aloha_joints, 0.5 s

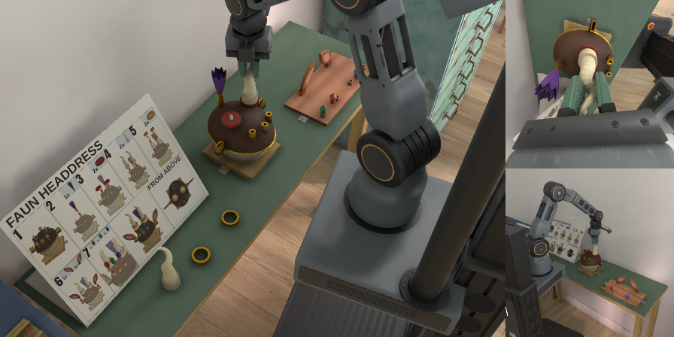R joints 27 19 110 -1 52 -131, 430 -190 252, -3 0 -100, -97 -25 3, 20. Torso joints 517. Base. Camera 32 754 1152, 24 -58 -78, -92 -38 0
[0.469, 0.336, 1.920, -0.017, 0.912, -2.279, 0.22, 0.517, 0.000, 0.000, 0.000]

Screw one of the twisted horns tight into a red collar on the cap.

[0.475, 0.321, 1.942, 0.008, 0.872, -1.177, 0.00, 0.517, 0.000, 0.000, 0.000]
